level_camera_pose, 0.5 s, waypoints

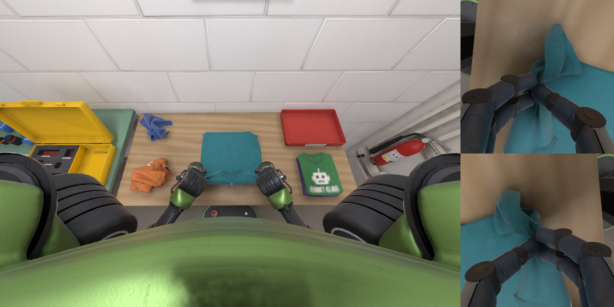R 151 742 190, 0 100 0, -20 0 -98, 0, tips 0 -4 144, 12 7 146, -12 8 146. L -143 742 189, 0 100 0, -21 -1 98, 0, tips 0 3 145, 12 -9 146, -12 -9 146. Base. Head 0 66. Camera 839, 0 91 41, 100 0 0
R538685298500600500480500402000t500500500i500500500m500500500 L464686297500600500479499598000t500500500i500500500m500500500 B500500500 E500500

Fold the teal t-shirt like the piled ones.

R538695285500600500480500402000t500529480i500477487m500476487 L464695285500600500479500598000t500469478i500525487m500525487
